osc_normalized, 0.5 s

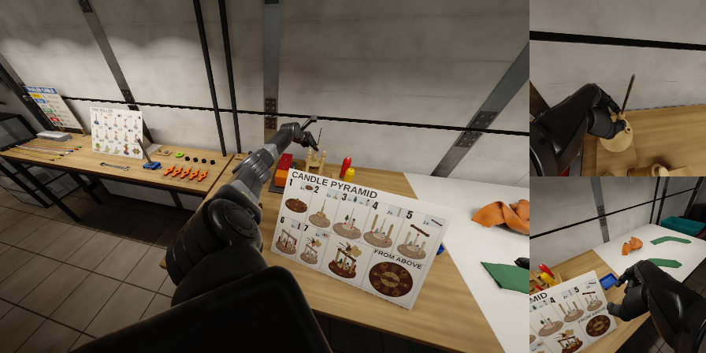R 462 48 334, 0 64 -77, 100 -1 0, 21, tips 15 21 124, 15 72 126, 6 44 75, -10 40 66, -21 39 59. L 563 716 143, 60 -32 -74, -47 -88 0, 2, tips 15 -34 124, 16 -58 125, 7 -44 70, -10 -40 62, -21 -40 56. Base. Head 68 39. Camera 31 83 603, 28 72 -63, 93 -37 -1

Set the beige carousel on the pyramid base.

[0.000, 0.000, 0.000, 0.000, 0.000, 0.000, 0.54, 0.000, 0.000, 0.000, 0.000, 0.000, 0.000, 0.000, 0.000, 0.000, 0.000, 0.000, 0.000, 0.000, 0.000, 0.000, -0.002, -0.003, 0.186, 0.000, 0.000, 0.000, 1.00, 0.000, 0.000, 0.000, 0.000, 0.000, 0.000, 0.001, -0.001, -0.025, 0.001, -0.006, -0.023, -0.004, -0.007, -0.022, 0.000, 0.000, 0.000, 0.000, 0.000]
